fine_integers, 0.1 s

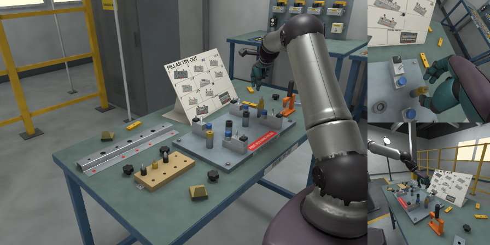R 580 -486 166, 1 0 -100, 72 -70 1, 30, tips 15 24 124, 24 69 125, 6 69 125, -10 41 62, -22 40 55. Base. Camera -62 555 591, 65 -61 -45, -70 -72 -4
58016,-48642,16564,28867,12197,87,3023,1454,2386,12392,2364,6901,12511,574,6917,12504,-979,4076,6222,-2191,4003,5543,0,0,0

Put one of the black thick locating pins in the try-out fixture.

58545,-42478,17135,28888,12202,65,3040,1467,2369,12399,2363,6939,12515,571,6998,12510,-980,4123,6375,-2196,4048,5676,9,-10,1
